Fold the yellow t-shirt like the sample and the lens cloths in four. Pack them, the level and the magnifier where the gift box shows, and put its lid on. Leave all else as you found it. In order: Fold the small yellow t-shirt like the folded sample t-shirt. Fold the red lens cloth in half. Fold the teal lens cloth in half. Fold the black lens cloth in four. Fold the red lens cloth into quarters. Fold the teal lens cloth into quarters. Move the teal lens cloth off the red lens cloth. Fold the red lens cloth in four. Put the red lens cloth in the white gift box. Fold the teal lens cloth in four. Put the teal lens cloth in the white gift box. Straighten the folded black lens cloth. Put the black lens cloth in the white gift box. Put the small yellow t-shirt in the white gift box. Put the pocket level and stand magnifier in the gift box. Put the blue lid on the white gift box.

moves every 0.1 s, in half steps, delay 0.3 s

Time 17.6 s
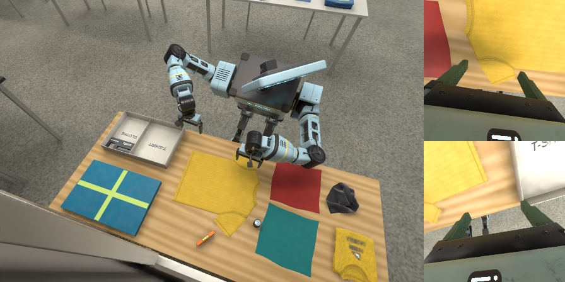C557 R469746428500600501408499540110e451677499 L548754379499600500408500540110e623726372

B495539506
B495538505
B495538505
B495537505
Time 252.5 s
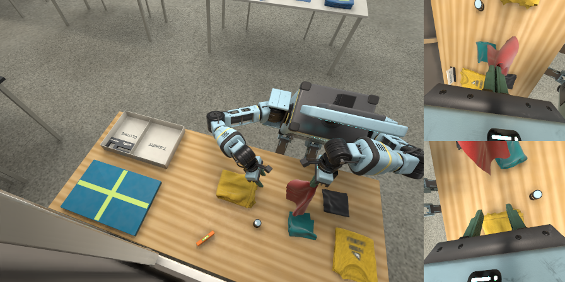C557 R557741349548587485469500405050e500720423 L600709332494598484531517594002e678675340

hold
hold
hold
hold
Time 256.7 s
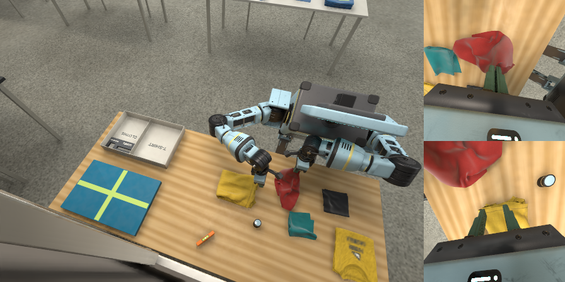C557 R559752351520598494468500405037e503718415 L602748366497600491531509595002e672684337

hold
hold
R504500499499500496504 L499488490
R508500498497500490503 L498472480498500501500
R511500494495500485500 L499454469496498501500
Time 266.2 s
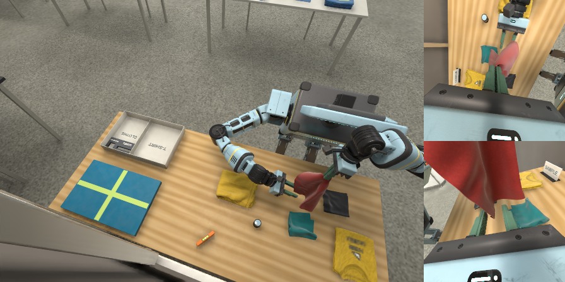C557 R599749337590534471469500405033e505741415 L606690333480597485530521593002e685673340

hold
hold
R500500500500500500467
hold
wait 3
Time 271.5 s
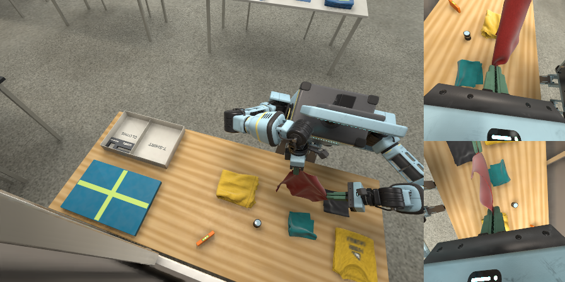C557 R583700341516596476469481407002e522686398 L623731327426563523531502595002e735725328

R510476497502502514500 L506534498503500503500
R508484498502502512500 L522530495499500498526
R508492498502502508500 L532526490499500496500
R506494498502502506500 L536522488498500494505
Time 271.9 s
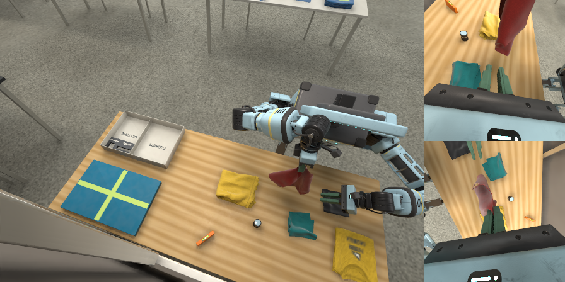C557 R585692340502597478469480407002e531678394 L620739328423558525531500595018e735731328

R504496499502500506500 L530516490
R502496499 L523510493499500496500
L511506496
hold
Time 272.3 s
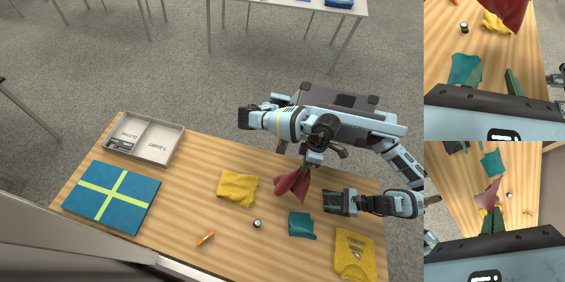C557 R586690340495598480470479407002e537674393 L627746326424561525531500595049e741733332

hold
hold
hold
hold
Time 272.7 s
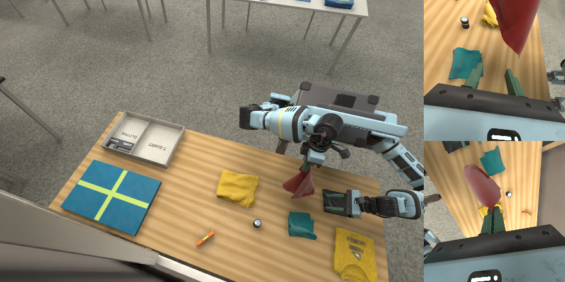C557 R586689339494598480470479407002e537674392 L629747325425562525531500595049e742733332

hold
hold
hold
hold
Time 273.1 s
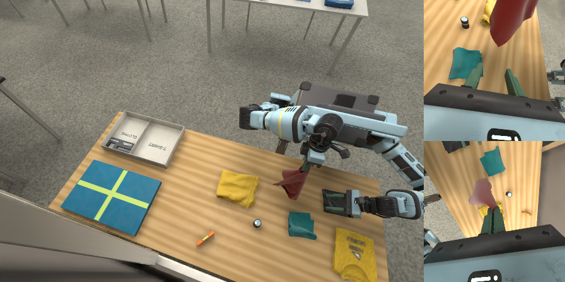C557 R586689340494598480470479407002e537674392 L629747325425562525531500595049e742733332

hold
hold
hold
hold
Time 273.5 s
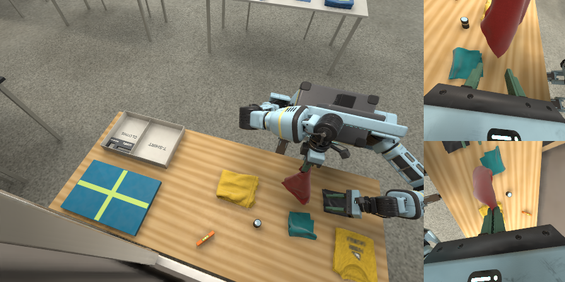C557 R586689340494598480470479407002e537674392 L629747325425562525531500595049e742733332

hold
hold
hold
hold
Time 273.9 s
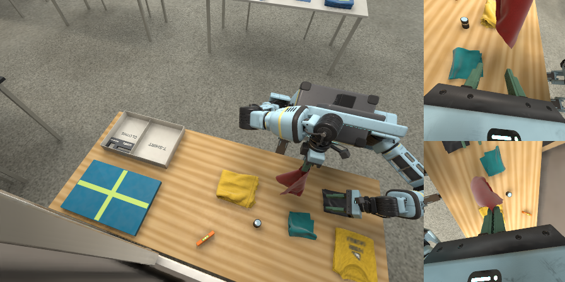C557 R586689339494598480470479407002e537674392 L629747325425562525531500595049e742733332

hold
hold
hold
hold
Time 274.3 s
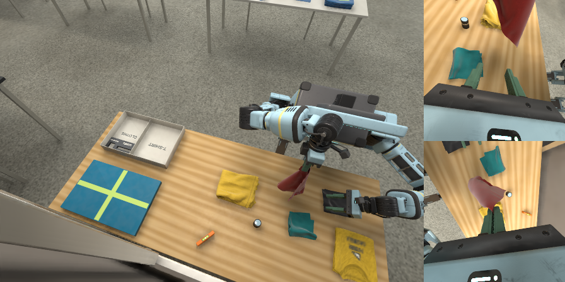C557 R586689340494598480470479407002e537674392 L629747325425562525531500595049e742733332

hold
hold
hold
hold
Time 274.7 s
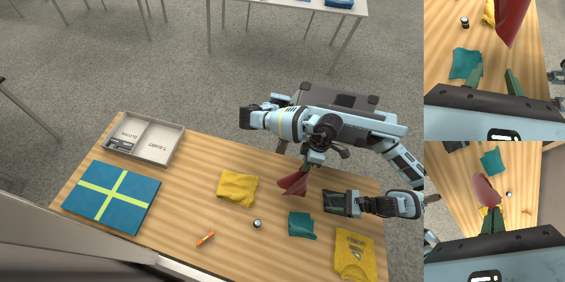C557 R586689340494598480470479407002e537674392 L629747325425562525531500595049e742733332

hold
hold
hold
hold
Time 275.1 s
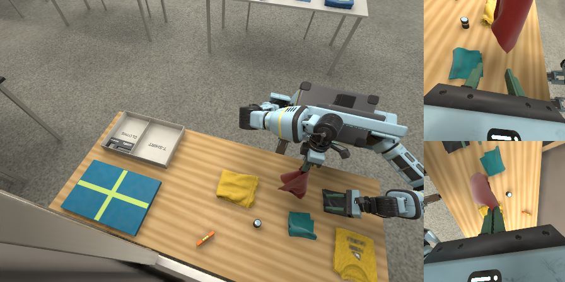C557 R586689340494598480470479407002e537674392 L629747325425562525531500595049e742733332

hold
hold
hold
hold
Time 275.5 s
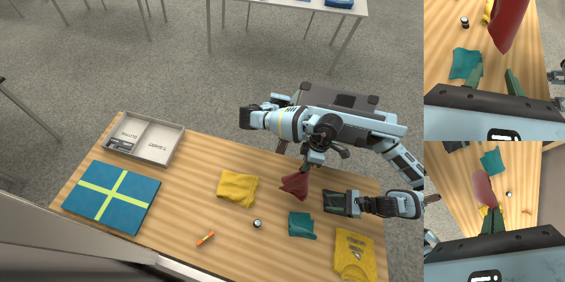C557 R586689340494598480470479407002e537674392 L629747325425562525531500595049e742733332

hold
hold
hold
hold
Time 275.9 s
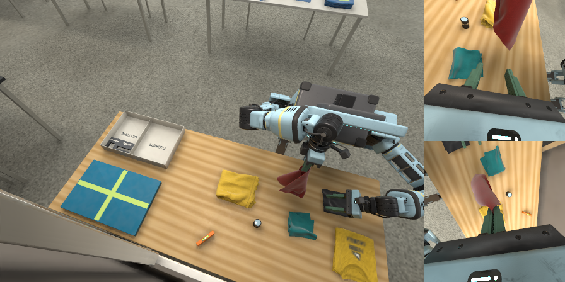C557 R586689340494598480470479407002e537674392 L629747325425562525531500595049e742733332

hold
hold
hold
hold
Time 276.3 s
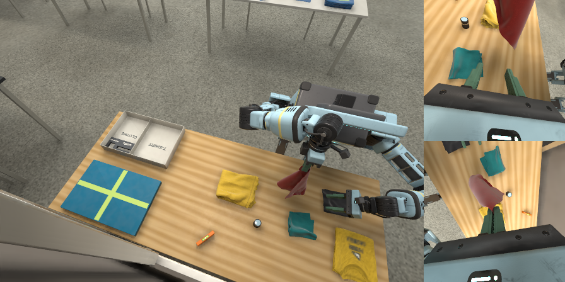C557 R586689340494598480470479407002e537674392 L629747325425562525531500595049e742733332

hold
hold
hold
hold
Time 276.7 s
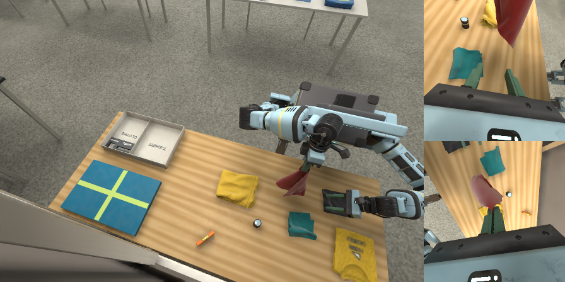C557 R586689340494598480470479407002e537674392 L629747325425562525531500595049e742733332

hold
hold
hold
hold
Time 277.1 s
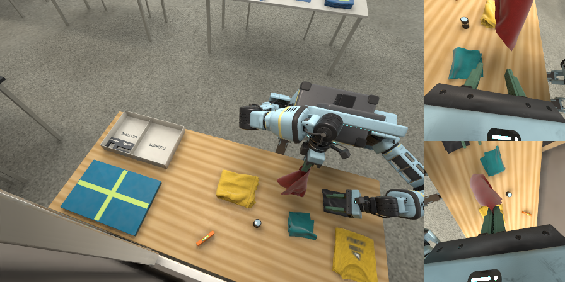C557 R586689340494598480470479407002e537674392 L629747325425562525531500595049e742733332

hold
hold
hold
hold
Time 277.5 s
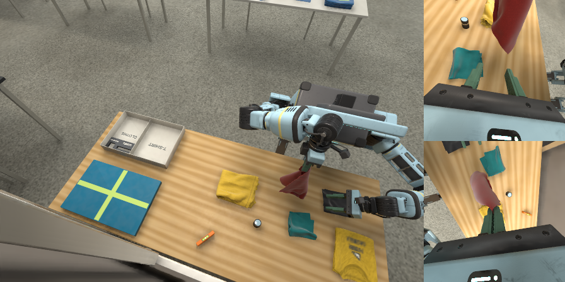C557 R586689340494598480470479407002e537674392 L629747325425562525531500595049e742733332

hold
hold
hold
hold
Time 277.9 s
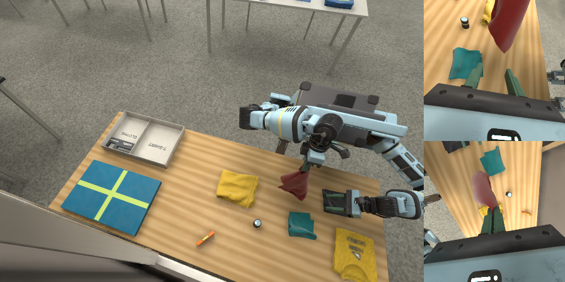C557 R586689340494598480470479407002e537674392 L629747325425562525531500595049e742733332

hold
hold
hold
hold
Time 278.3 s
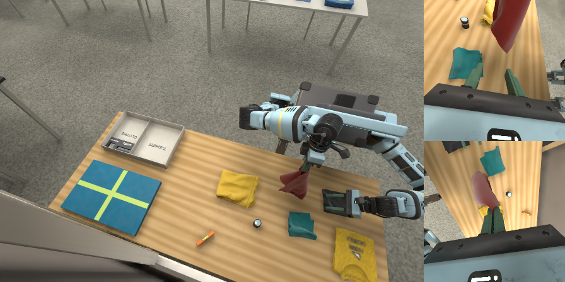C557 R586689340494598480470479407002e537674392 L629747325425562525531500595049e742733332

hold
hold
hold
hold
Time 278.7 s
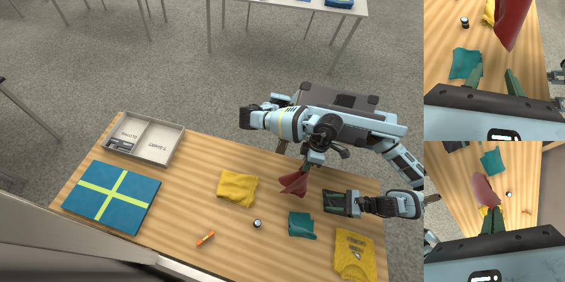C557 R586689340494598480470479407002e537674392 L629747325425562525531500595049e742733332

hold
hold
hold
hold
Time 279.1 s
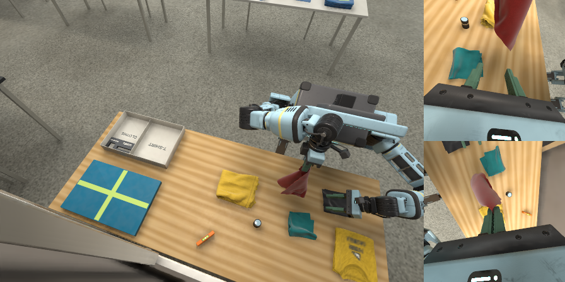C557 R586689340494598480470479407002e537674392 L629747325425562525531500595049e742733332

hold
hold
hold
hold
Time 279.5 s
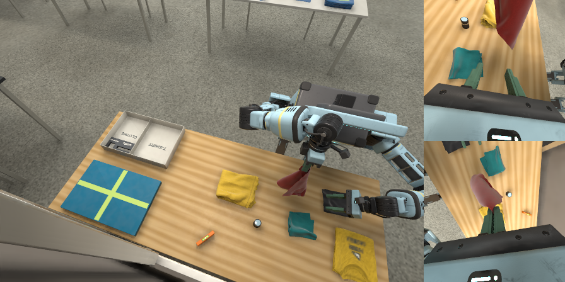C557 R586689340494598480470479407002e537674392 L629747325425562525531500595049e742733332

hold
hold
hold
hold
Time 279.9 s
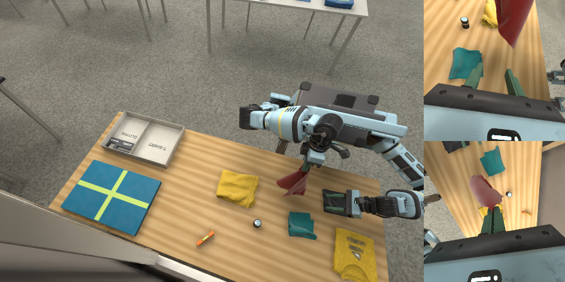C557 R586689340494598480470479407002e537674392 L629747325425562525531500595049e742733332

hold
hold
hold
hold
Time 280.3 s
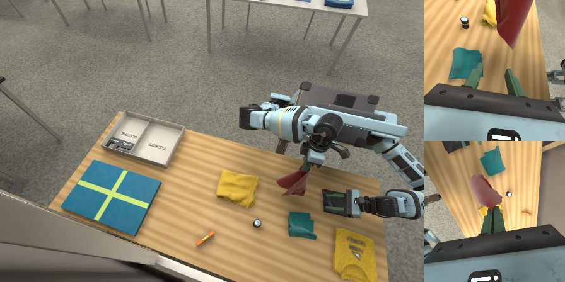C557 R586689340494598480470479407002e537674392 L629747325425562525531500595049e742733332

hold
hold
hold
hold
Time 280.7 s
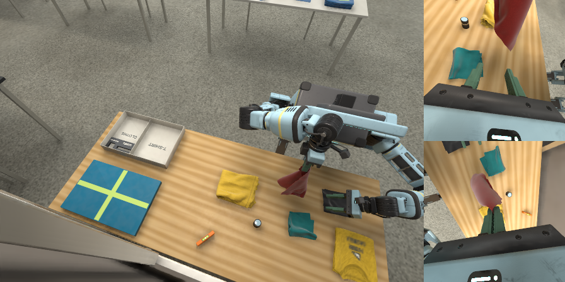C557 R586689340494598480470479407002e537674392 L629747325425562525531500595049e742733332

hold
hold
hold
hold
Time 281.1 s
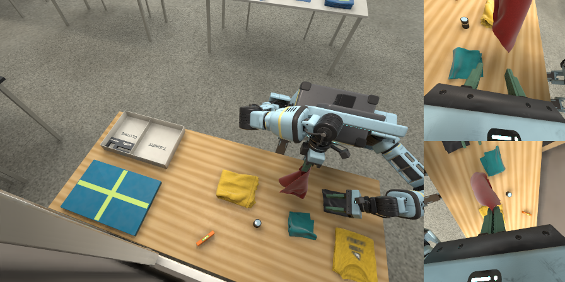C557 R586689340494598480470479407002e537674392 L629747325425562525531500595049e742733332

hold
hold
hold
hold
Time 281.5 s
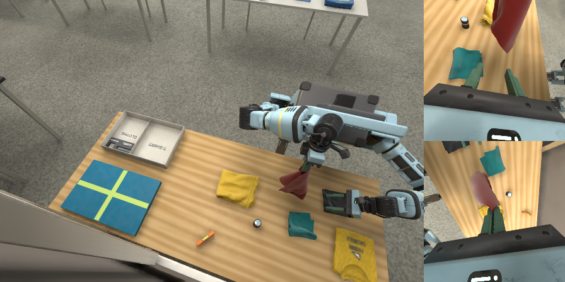C557 R586689340494598480470479407002e537674392 L629747325425562525531500595049e742733332

hold
hold
R501500497499508498500
R501500496499516496500 L501500502
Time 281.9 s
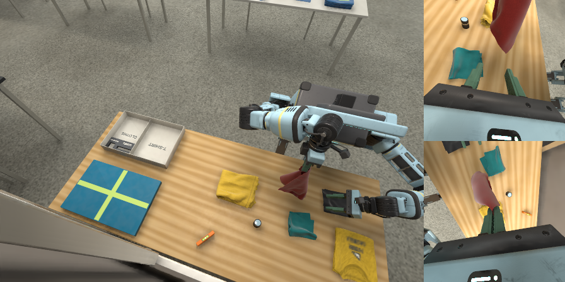C557 R586689340494598480470479407002e537674392 L629747325425562525531500595049e742733332

R500500494498526492500 L501500502500498500500
R499500492499532490500 L501500502501496502500
R499500492499534490500e502494506 L499498504
R501500491499534490500e501492508 L499498504500498500500
